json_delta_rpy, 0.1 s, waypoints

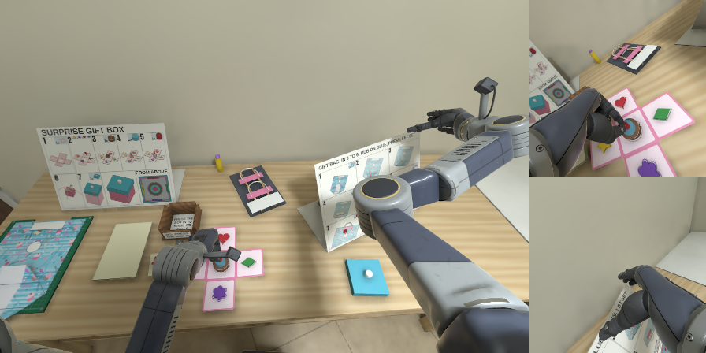R 712 -425 1093, 62 54 -57, 65 -76 0, 96, tips 15 -12 123, 21 106 124, 4 106 125, -13 107 122, -28 104 102. L 401 155 833, 2 -12 -99, -99 -13 0, 0, tips 15 -37 124, 17 -51 125, 6 -44 74, -10 -40 66, -22 -39 59. Base. Camera 113 4 1471, 69 4 -73, 5 -100 0

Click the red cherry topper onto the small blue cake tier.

{"right": {"position": {"x": 0.1, "y": 0.1, "z": 0.0}, "rotation": {"roll": 0.2, "pitch": 0.2, "yaw": 0.0}, "thumb": {"thumb_x": 0.0, "thumb_y": 0.1, "thumb_z": 0.0}, "index": {"index_x": 0.0, "index_y": -0.1, "index_z": 0.0}}, "left": {"position": {"x": 0.3, "y": -1.6, "z": 0.1}, "rotation": {"roll": 8.9, "pitch": 1.7, "yaw": -0.9}, "thumb": {"thumb_x": 0.0, "thumb_y": -3.9, "thumb_z": 0.0}, "index": {"index_x": 0.1, "index_y": 2.0, "index_z": 0.1}, "middle": {"middle_x": 0.5, "middle_y": 0.0, "middle_z": 0.2}, "ring": {"ring_x": 0.0, "ring_y": 0.0, "ring_z": -0.1}, "little": {"little_x": 0.2, "little_y": -0.1, "little_z": 0.0}}, "base": {"forward": 0.5, "left": -0.5, "turn_left": 0.0}}
